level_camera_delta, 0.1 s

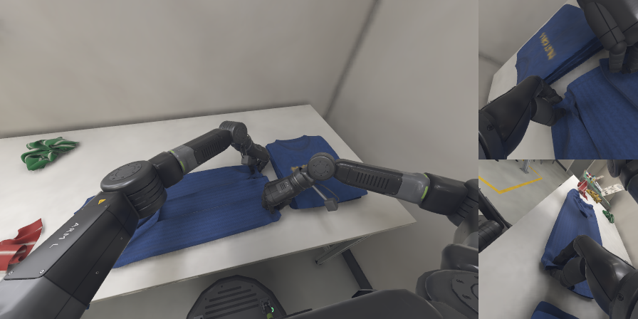R 116 547 263, -7 100 -1, -98 -7 -21, 2, tips 15 30 124, 21 47 124, 5 47 125, -13 47 122, -28 49 109. L 75 547 432, -6 100 -2, -97 -6 -24, 1, tips 15 -33 124, 21 -49 125, 4 -49 126, -12 -47 122, -27 -49 110. Base. Head -12 45. Camera 1365, 1 74 67, 100 -1 0

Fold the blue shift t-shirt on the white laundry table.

R500491500500500497498t505537484i498480490m501489494l500500500 L499490502501500497499t504463482i498520490m501512493r500500500l500500500 B500500500
